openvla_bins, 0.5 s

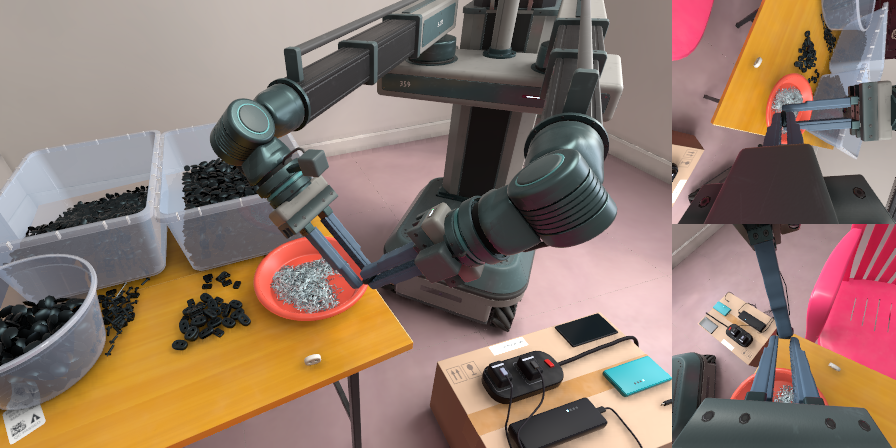R 32 66 521, 63 76 14, -65 62 -45, 16. L 50 67 501, -61 38 70, -63 -76 -14, 6. Camera 1102, -6 -80 -60

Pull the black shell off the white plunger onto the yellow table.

128 129 129 129 125 130 0 131 128 125 130 125 129 0
